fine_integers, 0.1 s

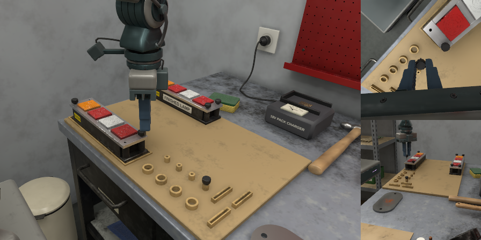R 409 108 125, 1 -1 -100, 62 79 0, 16. Base. Camera 109 -321 415, 60 65 -48, 75 -66 5
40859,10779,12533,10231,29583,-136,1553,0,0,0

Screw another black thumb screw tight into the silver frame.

39757,12920,12149,4005,31121,-126,590,-1,2,-1
